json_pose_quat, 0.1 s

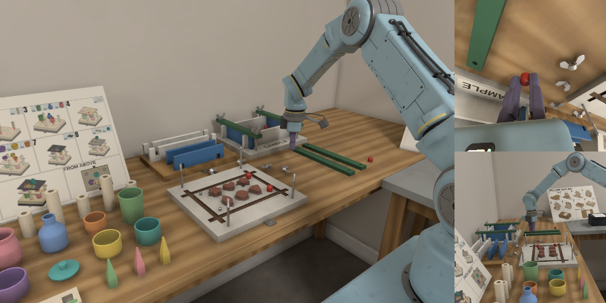R 634 -209 860, 0 0 -100, -71 71 0, 15. Camera -42 525 1251, 75 -53 -39, -58 -82 -1
{"arm": {"position": [0.634, -0.209, 0.860], "rotation": [0.001, -0.383, 0.924, 0.000], "gripper": 0.015}}

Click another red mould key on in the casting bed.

{"arm": {"position": [0.628, -0.153, 0.861], "gripper": 0.000}}
